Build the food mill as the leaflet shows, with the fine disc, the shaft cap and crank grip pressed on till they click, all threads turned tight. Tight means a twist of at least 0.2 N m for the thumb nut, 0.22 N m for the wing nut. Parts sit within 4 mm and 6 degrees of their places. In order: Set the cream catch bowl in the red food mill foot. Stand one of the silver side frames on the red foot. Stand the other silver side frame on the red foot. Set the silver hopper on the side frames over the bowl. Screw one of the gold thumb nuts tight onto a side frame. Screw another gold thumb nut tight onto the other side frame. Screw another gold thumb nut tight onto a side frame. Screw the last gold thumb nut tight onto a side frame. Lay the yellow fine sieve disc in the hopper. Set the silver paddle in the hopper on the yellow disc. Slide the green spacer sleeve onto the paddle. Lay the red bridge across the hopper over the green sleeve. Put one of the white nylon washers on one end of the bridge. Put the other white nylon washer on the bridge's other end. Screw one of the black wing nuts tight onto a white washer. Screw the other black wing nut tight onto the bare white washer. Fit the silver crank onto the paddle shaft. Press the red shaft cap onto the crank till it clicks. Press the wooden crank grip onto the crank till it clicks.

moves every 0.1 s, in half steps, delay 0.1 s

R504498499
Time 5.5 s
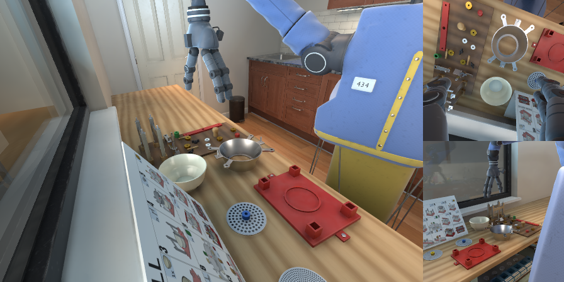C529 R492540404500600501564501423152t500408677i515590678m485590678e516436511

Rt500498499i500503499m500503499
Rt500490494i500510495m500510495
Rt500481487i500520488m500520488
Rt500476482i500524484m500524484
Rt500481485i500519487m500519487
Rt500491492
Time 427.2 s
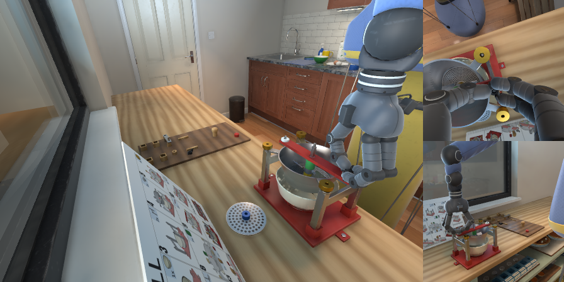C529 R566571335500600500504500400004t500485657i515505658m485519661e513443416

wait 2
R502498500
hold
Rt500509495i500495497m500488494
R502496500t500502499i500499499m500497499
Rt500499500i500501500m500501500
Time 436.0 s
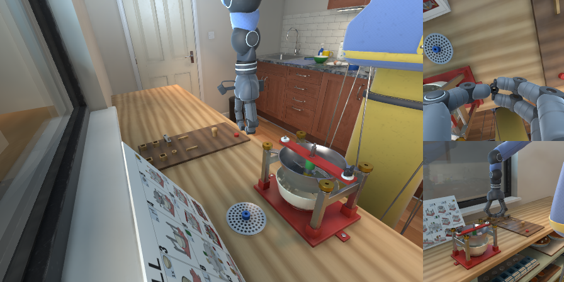C529 R525572395504600496485505599005t500484658i515513660m485511660e497433488

R582464458494418501500e507468443
R586466457496436501500e506476439
R585472459498458500500e506482439
R566488468500480498500
R544500479500494498500t500502499i500496498m500499499
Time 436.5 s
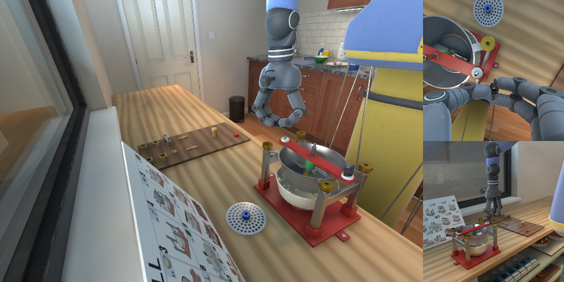C529 R546564385505600495431507572005t500484658i515513660m485511660e499425470

R520502491m500498499
R508500498
Rt500503499
hold
R503498495
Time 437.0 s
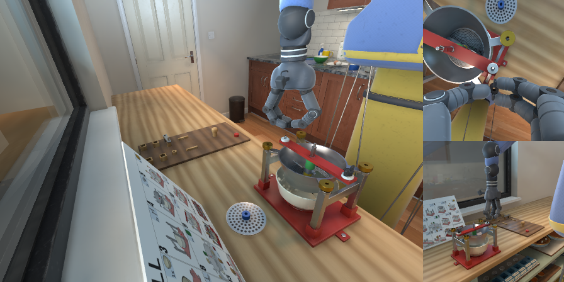C529 R551565382506600495429507570006t500483658i515513660m485511660e499426466

R493500481
R486502468
R484508469500500502500
R491512478
R498508490
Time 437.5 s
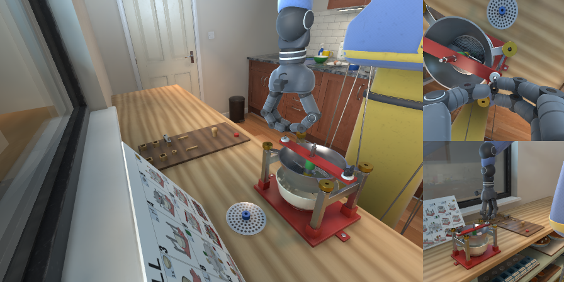C529 R548566377506600495429507570006t500483659i515513660m485511660e499427462

hold
hold
hold
hold
R501502498
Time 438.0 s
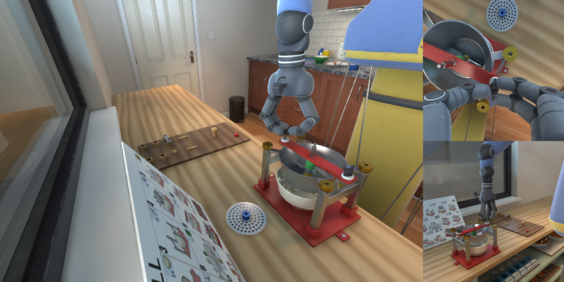C529 R548567376505600495429507570006t500483659i515513660m485511660e499428461

R501504498
R504504499
R504502499
R504504499
R502504500
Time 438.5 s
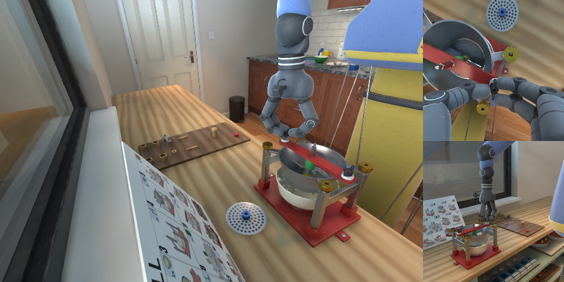C529 R548568376505600495429507570006t500483659i515513660m485511660e499429461

R502504500
R504504501m500499500
R504496499t500504498i500496498
R502496500
hold
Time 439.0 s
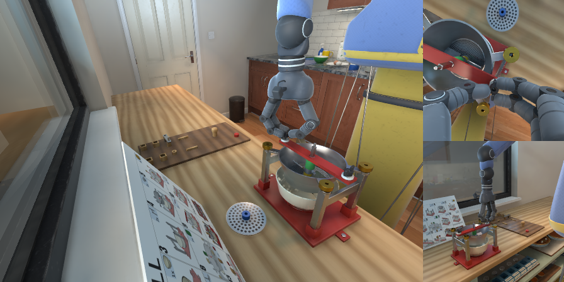C529 R548569376505600495429507570006t500483659i515512659m485511660e499429461

Rm500498499
hold
hold
R504498501t500503499i500497499
R504500501
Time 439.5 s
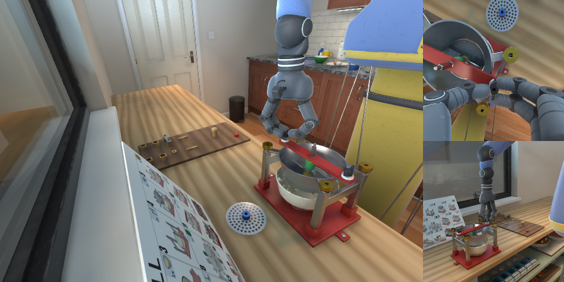C529 R547569376505600495429507570006t500483658i515513660m485511660e499429461

R504502499
R504504499
R504504499
hold
R504500499
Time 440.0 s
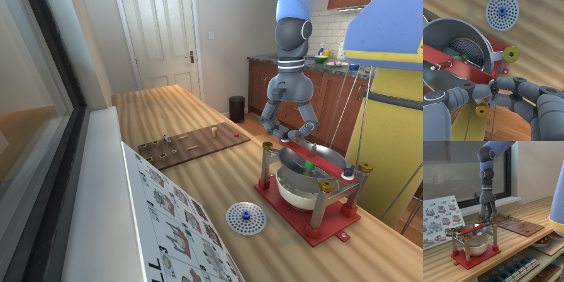C529 R548570376505600495429507570006t500483659i515513660m485511660e499430461

Ri500496498
Rt500504498
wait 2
R503498497500520500500
R501498498500542500500
R501498498500568500500m500497499
R501498496500586502500e494518510
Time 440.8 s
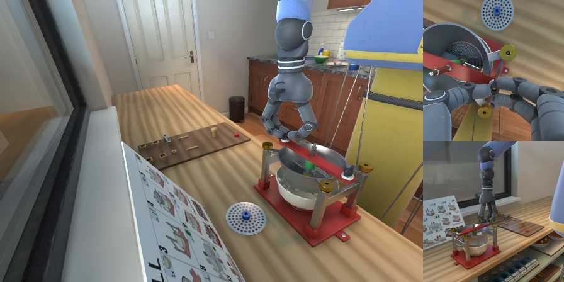C529 R548570376504600495439507579006t500484659i515513660m485512660e499432462

R501498496500596502500
R501500496500596500500e497516503
R501500498500594500500
R500498498500594502500
R500498498500594502500e500516490
